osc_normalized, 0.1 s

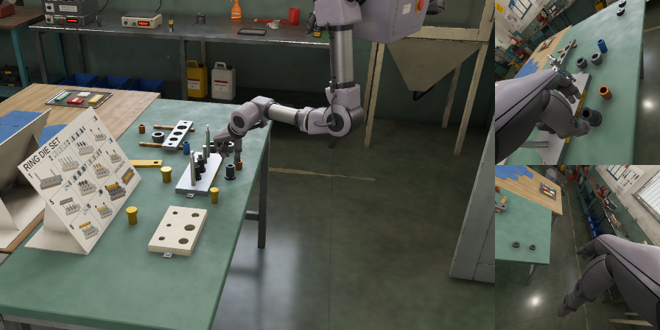R 449 -425 377, 0 0 -100, 100 0 0, 96, tips 15 -12 123, 26 105 124, 5 106 125, -16 106 122, -40 102 103. L 363 259 81, 0 0 -100, -96 26 0, 48, tips 15 -15 124, 23 -78 125, 5 -78 125, -11 -40 66, -27 -38 59. Base. Camera -608 1380 869, 55 -68 -48, -78 -63 2

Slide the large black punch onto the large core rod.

[0.000, 0.000, 0.000, 0.000, 0.000, 0.000, -1.00, 0.000, 0.000, 0.000, 0.000, 0.000, 0.000, 0.000, 0.000, 0.000, 0.000, 0.000, 0.000, 0.000, 0.000, 0.000, 0.000, 0.000, 0.000, 0.000, 0.000, 0.000, 0.00, 0.000, 0.000, 0.000, 0.000, 0.000, 0.000, 0.000, 0.000, 0.000, 0.000, 0.000, 0.000, 0.000, 0.000, 0.000, 0.000, 0.000, 0.000]
